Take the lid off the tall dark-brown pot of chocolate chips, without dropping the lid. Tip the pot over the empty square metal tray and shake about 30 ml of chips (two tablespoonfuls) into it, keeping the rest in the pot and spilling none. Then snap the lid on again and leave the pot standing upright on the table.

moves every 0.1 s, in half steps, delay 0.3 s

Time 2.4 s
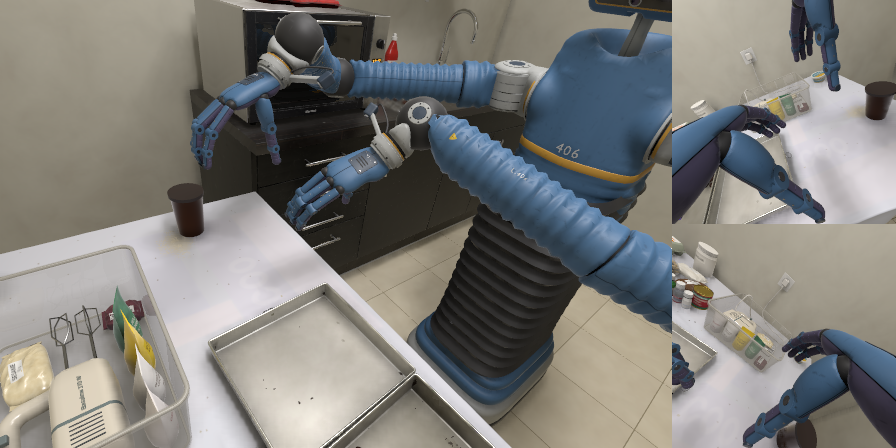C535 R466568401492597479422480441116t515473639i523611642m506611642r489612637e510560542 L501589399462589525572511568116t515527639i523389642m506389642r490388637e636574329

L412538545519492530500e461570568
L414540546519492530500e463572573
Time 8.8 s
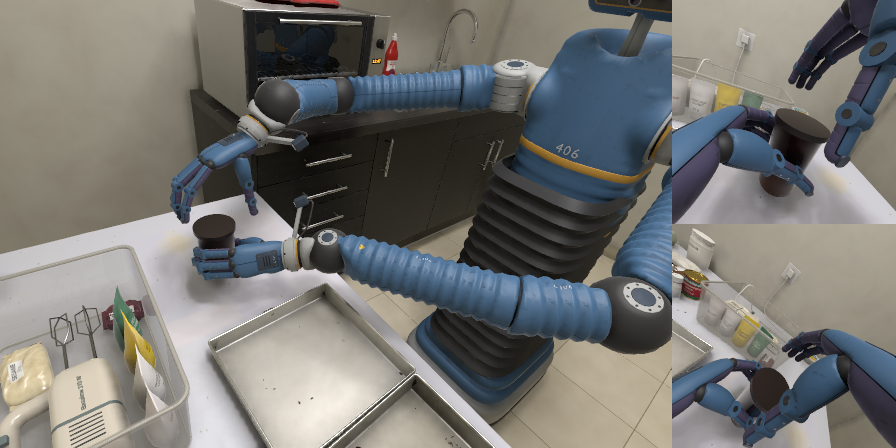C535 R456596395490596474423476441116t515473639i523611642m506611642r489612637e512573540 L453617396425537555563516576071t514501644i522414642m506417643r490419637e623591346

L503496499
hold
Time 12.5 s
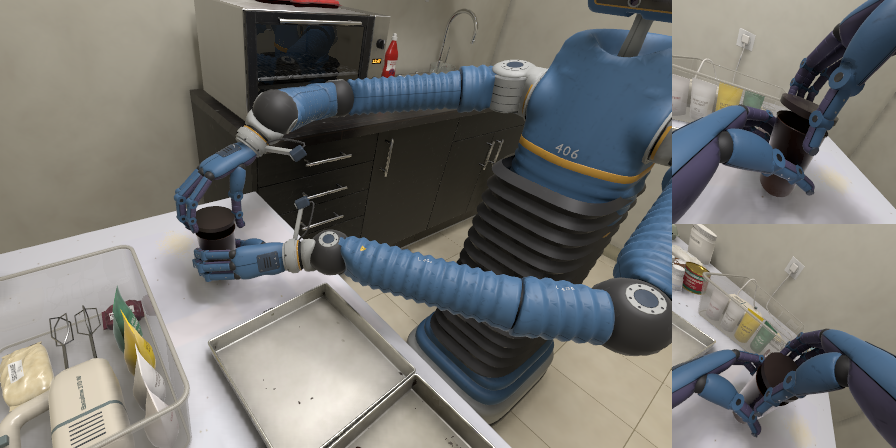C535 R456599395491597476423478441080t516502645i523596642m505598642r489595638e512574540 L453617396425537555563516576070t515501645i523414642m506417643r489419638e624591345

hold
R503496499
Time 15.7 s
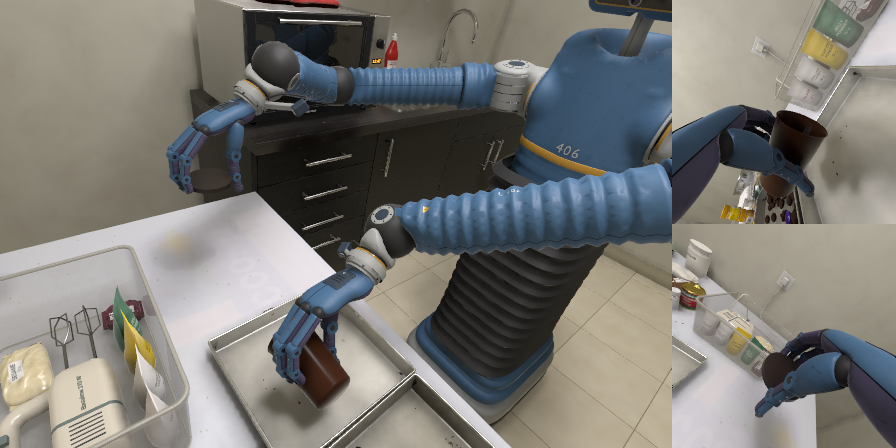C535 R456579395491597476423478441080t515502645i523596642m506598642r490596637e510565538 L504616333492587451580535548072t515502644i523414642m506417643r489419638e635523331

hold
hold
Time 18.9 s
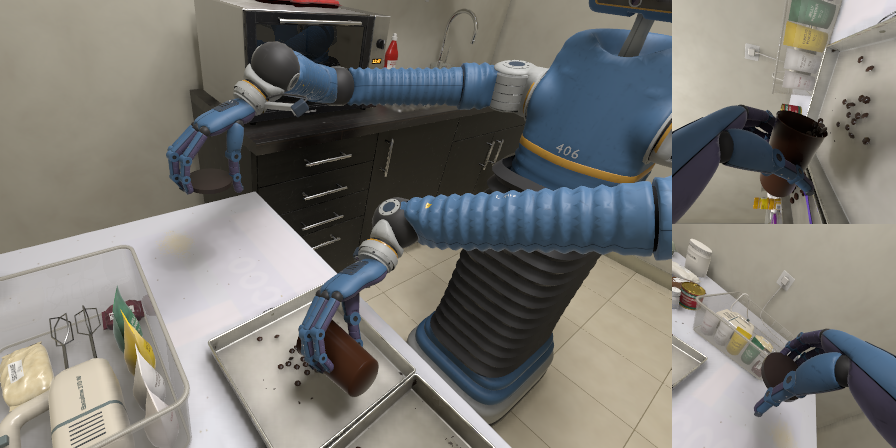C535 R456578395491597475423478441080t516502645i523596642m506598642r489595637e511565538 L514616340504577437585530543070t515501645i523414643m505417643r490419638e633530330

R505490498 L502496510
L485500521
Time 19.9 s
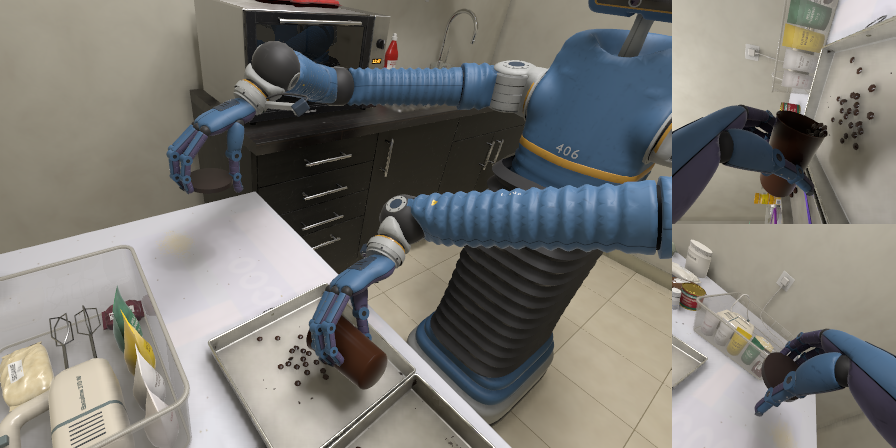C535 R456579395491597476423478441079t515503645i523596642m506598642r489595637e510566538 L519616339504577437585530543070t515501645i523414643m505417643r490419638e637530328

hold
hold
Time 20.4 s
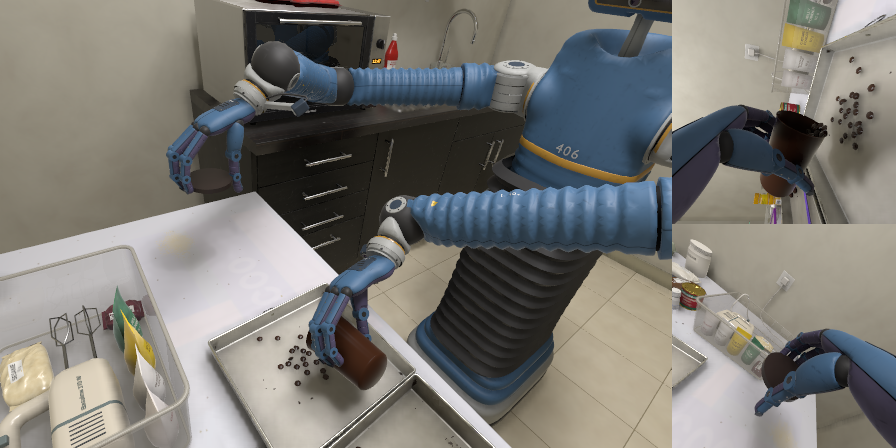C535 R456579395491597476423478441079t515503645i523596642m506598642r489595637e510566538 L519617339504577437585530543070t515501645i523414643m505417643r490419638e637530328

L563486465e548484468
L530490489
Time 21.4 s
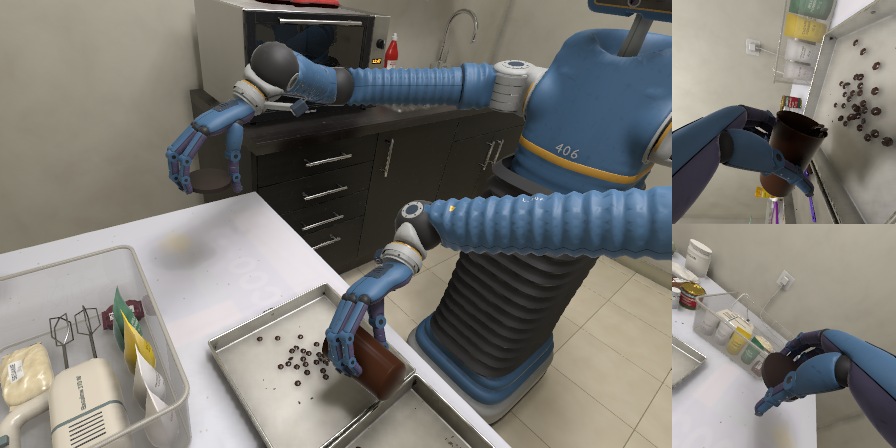C535 R456579396491597476423478441079t515503645i523596642m506598642r489595637e510566538 L524616336504578437585530543071t514502644i523414643m505417643r490419638e642528325

R504492500 L493496505
L486500522
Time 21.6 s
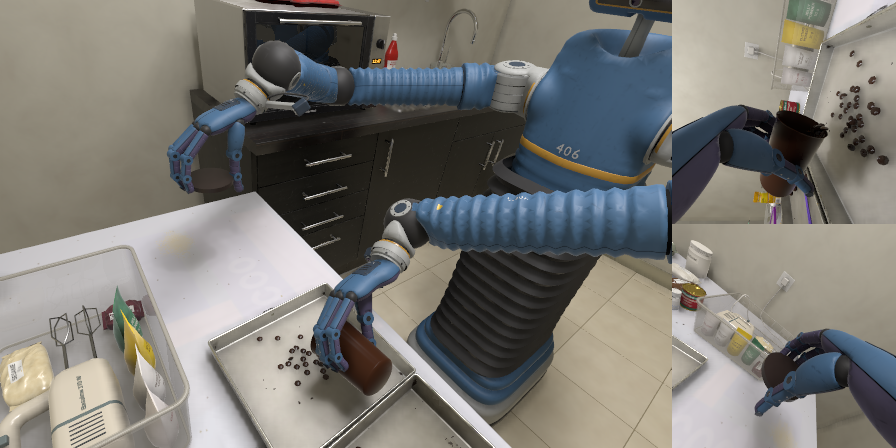C535 R456579395491597475423478441079t515503645i523596642m506598642r489595637e510566537 L521617336505577437585530543071t514502644i523414643m505417643r490419638e639529326

R502500501 L493498510
hold
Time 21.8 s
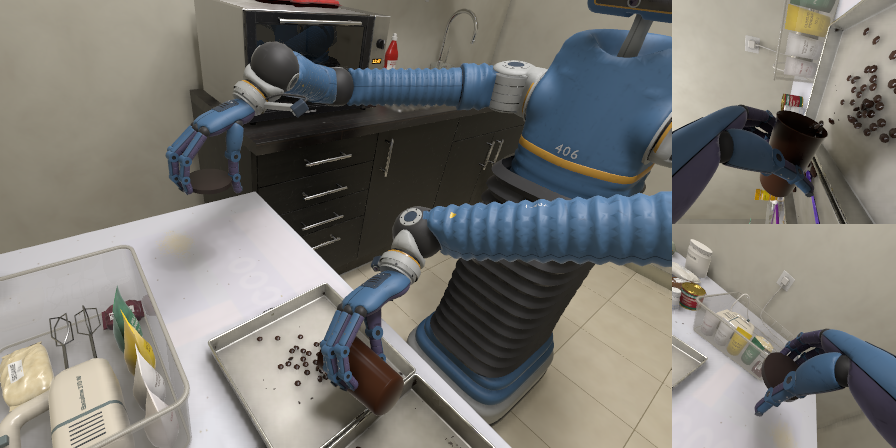C535 R456579395491597476423478441079t515503645i523596642m506598642r489595637e510566538 L523616330504578437585530543071t514502644i523414643m505417643r490419638e643528324

R504494502 L504496500
hold
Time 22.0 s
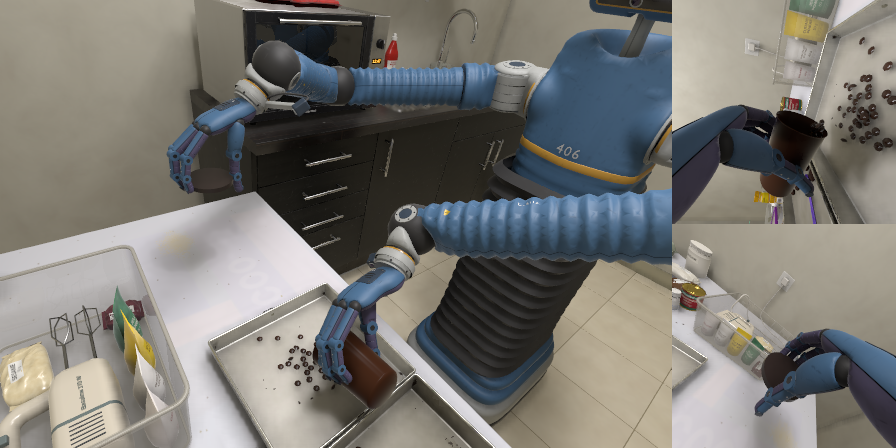C535 R456579395491597475423478441079t515503645i523596642m506598642r489595637e510566538 L521616333505577437585530543071t514502644i523414643m505417643r490419638e641529325

Rt502528502i497478499r501496499
R503496499
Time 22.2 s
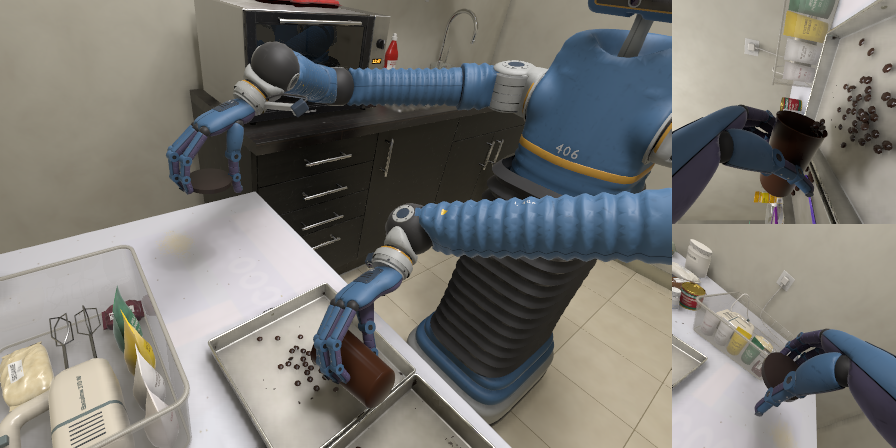C535 R456579396491597475423478441079t515503645i523596642m506598642r489595637e510566538 L521617333505577437585530543071t514502644i523414643m505417643r490419638e641529325

hold
Rr501495500 L492498503
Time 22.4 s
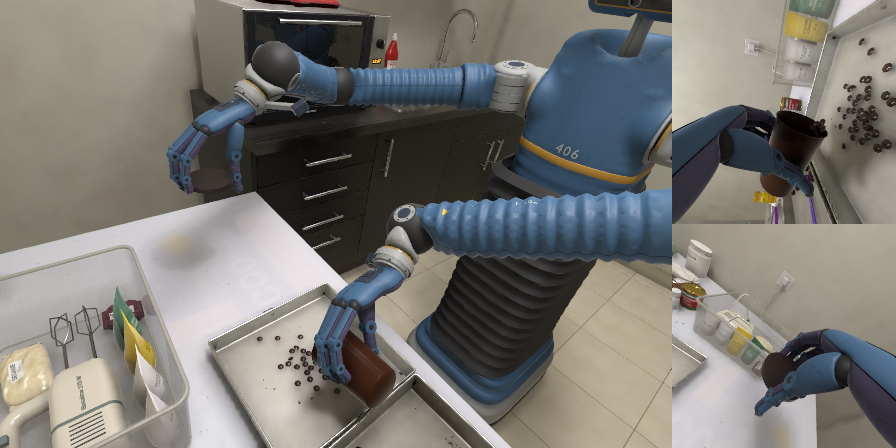C535 R456579395491597476423478441079t515503645i523596642m506598642r489595637e510566538 L521616333504577437585530543071t514502644i523414643m505417643r490419638e641529325

L475502510
L483500489502500501500e485514508
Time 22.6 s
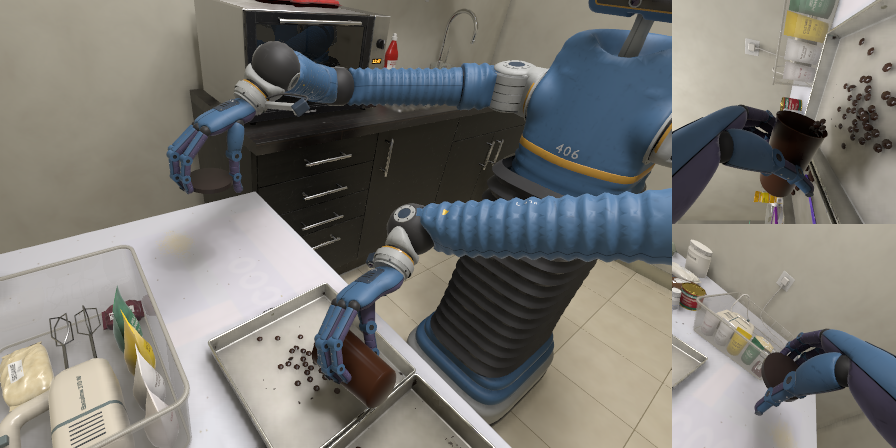C535 R456579395491597476423478441079t516503646i523596642m506598642r489596637e510566538 L521617333504577437585530543071t514502644i523414643m505417643r490419638e641529325

L519490445e528500480
L521488441e528500480
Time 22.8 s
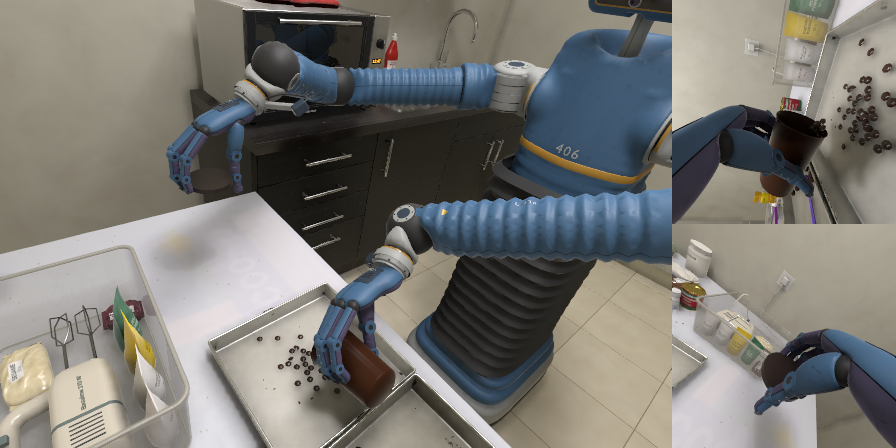C535 R456579395491597476423478441079t516504646i523596642m506598642r489595637e510566538 L519617333504578437585530543071t514502644i523414643m505417643r490419638e639530327

R505492498t500527501 L479498494e478514513
L466504510e461518523
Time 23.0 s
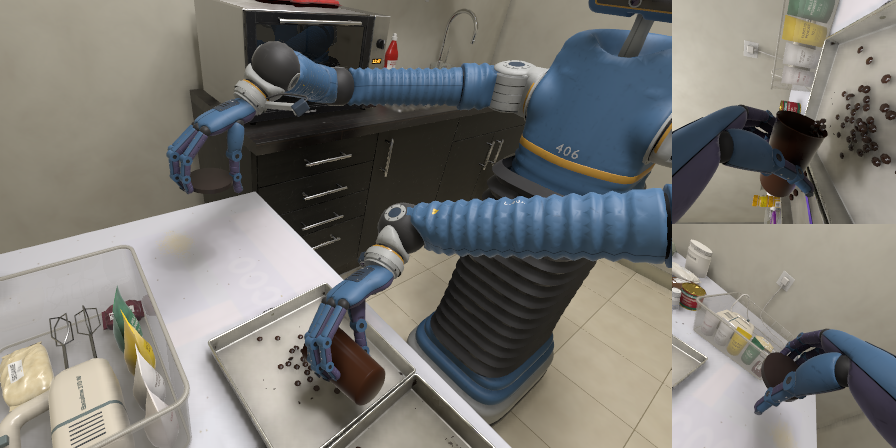C535 R456580395491597475423478441079t516504646i523596642m506598642r489595637e510566538 L518617331504578437585530543071t514502644i523414643m505417643r490419638e642530325

R499500502 L503494463e508506493
R502496501 L516490447
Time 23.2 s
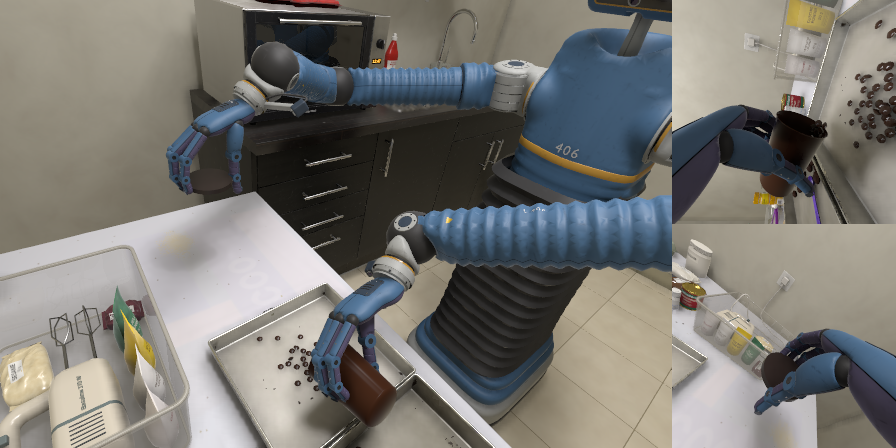C535 R457579395491597476423478441079t516503646i523596642m506598642r489595637e511565538 L519616326504578438585530543071t514502644i523414643m505417643r490419638e641530325

L482496495
R504492500 L478498518t501479503r500504499
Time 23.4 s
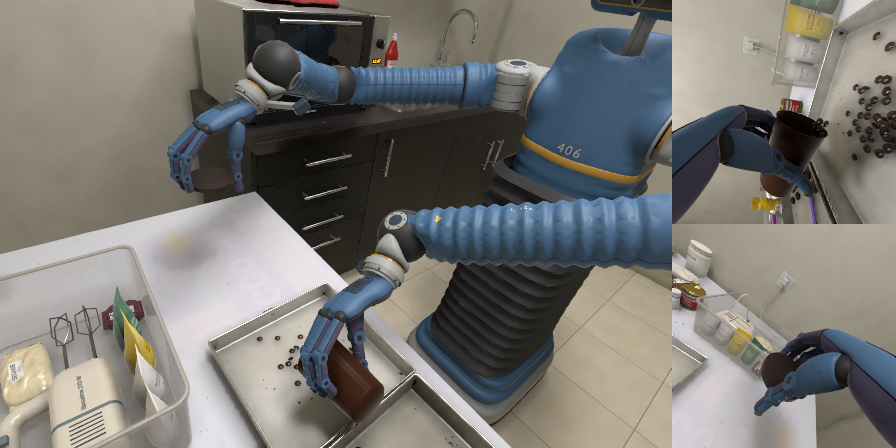C535 R456579395491597476423478441080t516502645i523596642m506598642r489595637e511565538 L516617327504578438585530543071t514502644i523414643m505417643r490419638e639531326

L524494488e513500491
R503498499 L545490469
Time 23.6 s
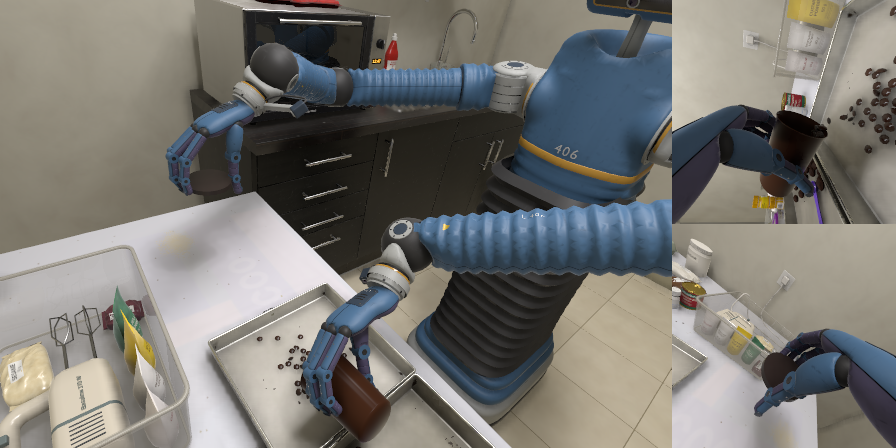C535 R456580395491597476423478441080t516502645i523596642m506598642r489595637e510566538 L518617321504578438585530543071t514502644i523414643m505417643r490419638e643530324

L517492497
R504500500 L491506522500500500500
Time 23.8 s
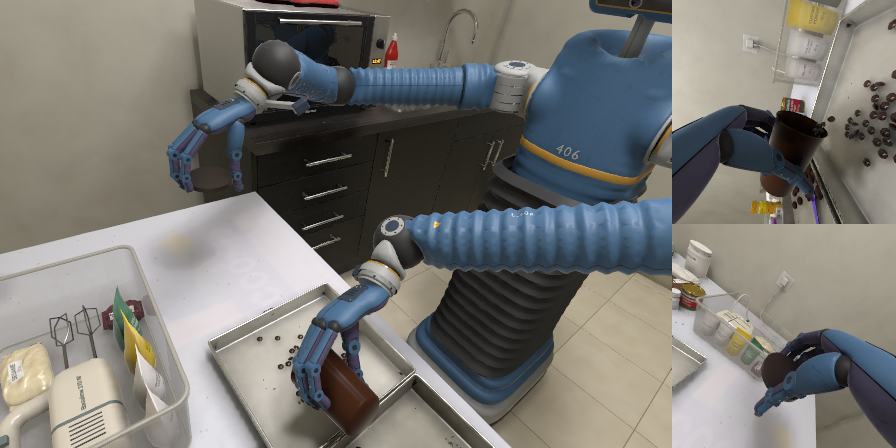C535 R456579395491597475423478441080t516502645i523596642m506598642r489595637e510566538 L514617324504578438585530543071t514502644i523414643m505417643r490419638e640531326

L487502516
R501494498
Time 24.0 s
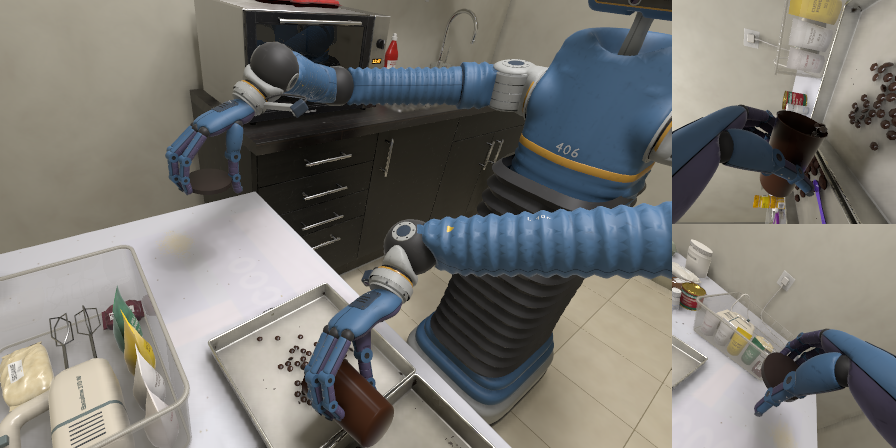C535 R456579395491597475423478441080t516502645i523596642m506598642r489595637e511565538 L519615320504578437585530543071t515502644i523414643m505417643r489419638e644530323

hold
L505494498
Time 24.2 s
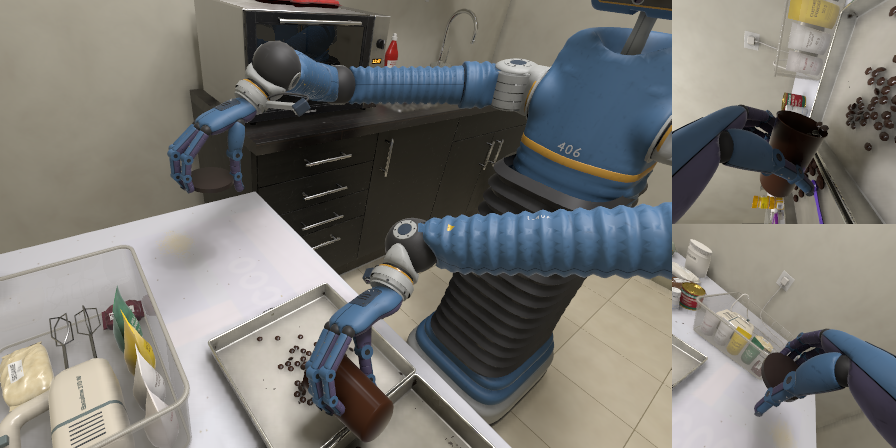C535 R457579396491597476423478441080t516502645i523596642m506598642r489595637e511565538 L518617322504578437585530543071t515502644i523414643m505417643r489419638e643531324

hold
hold
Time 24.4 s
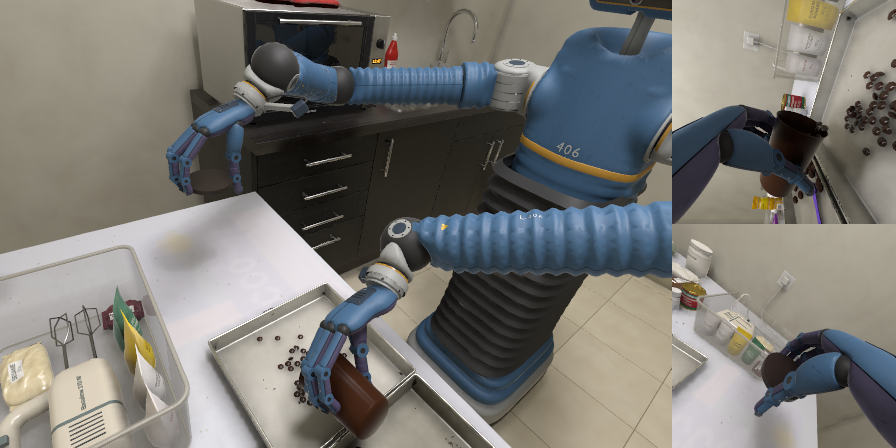C535 R456580395491597476423478441080t516502645i523596642m506598642r489595637e511565538 L517617323504578437585530543071t515502644i523414643m505417643r489419638e642531324

R503498499t500529502i498479499m500487499
L503496499
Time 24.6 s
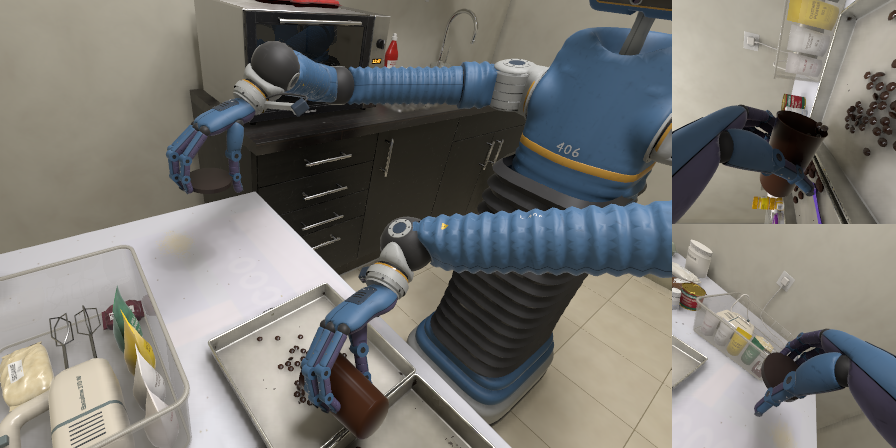C535 R456579395491597475423478441080t516502645i523596642m506598642r489595637e511565538 L517617322504578437585530543071t515502644i523414643m505417643r489419638e642531324

hold
hold
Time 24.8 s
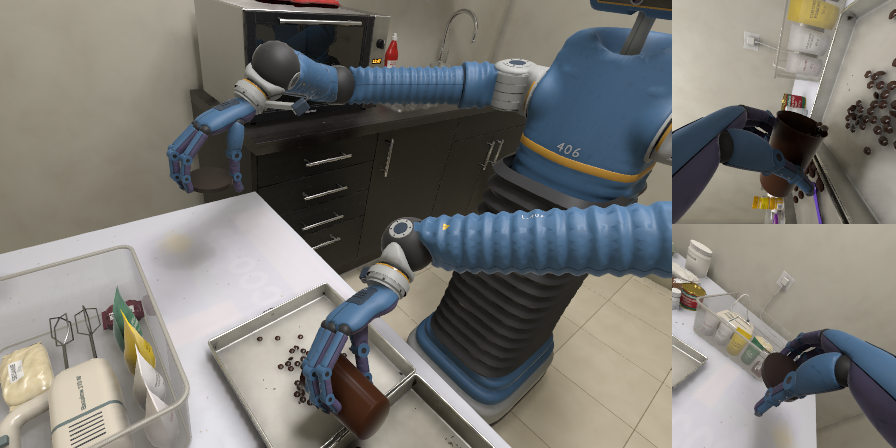C535 R456579395491597476423478441080t516502645i523596642m506598642r489595637e511565538 L517617322504578437585530543071t515502644i523414643m505417643r489419638e642531324

hold
L506494496508500506500
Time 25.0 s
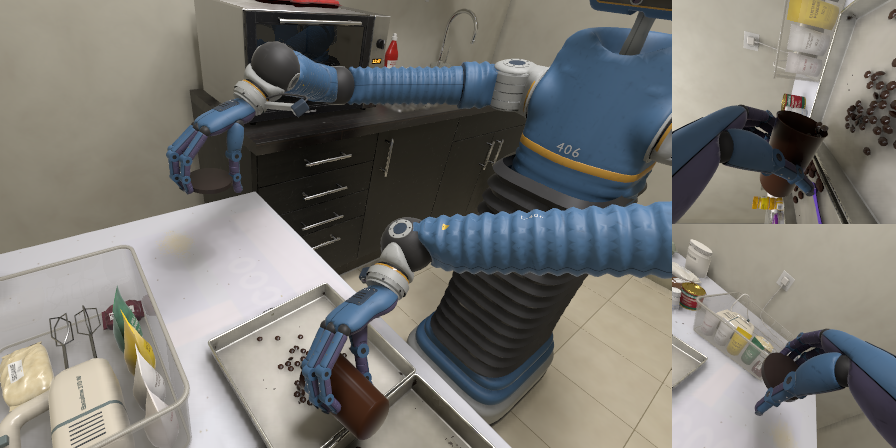C535 R456579395491597476423478441078t515504646i523596642m506598642r489595637e511565538 L517617322504578437585530543071t515502644i523414643m505417643r489419638e642531324

Rt500526501i498478498 L508494493517500515500e522514482
L513494488523500521500e539518472
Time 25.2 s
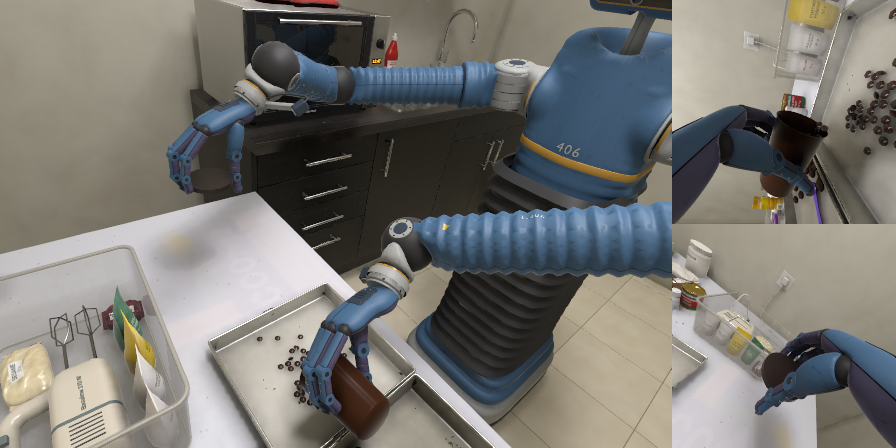C535 R456579395491597476423478441078t515504646i523596642m506598642r489595637e511565538 L517617322504578437585530543071t515502644i523414643m505417643r489419638e642531324

L513494487528500525500t499480502m501514496e548528466
R503492499 L513488487529500526500e553528466
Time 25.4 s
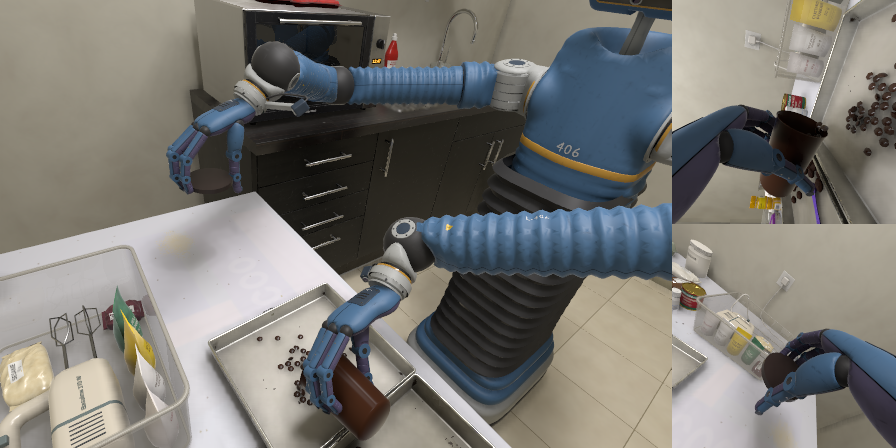C535 R456579395491597475423478441078t515504646i523596642m506598642r489595637e511565538 L518616322502580440584531544071t515502644i523414643m505417643r489419638e644531323

L513488488529500526500e551528470
L509482491529500526500
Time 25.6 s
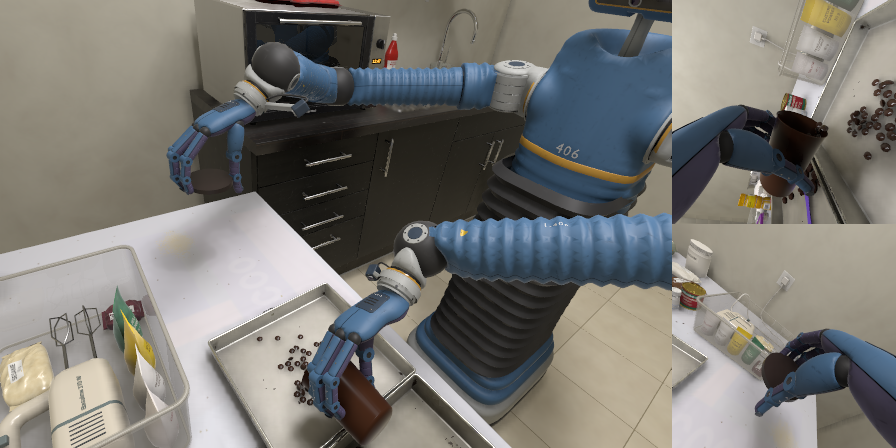C535 R456579395491597476423478441080t515502645i523596642m506598642r489595637e510566538 L518617321495585448581534547071t515502644i523414643m505417643r489419638e648532320

Rt501529502i498480499 L506484496529502526500
L495482509532502525500
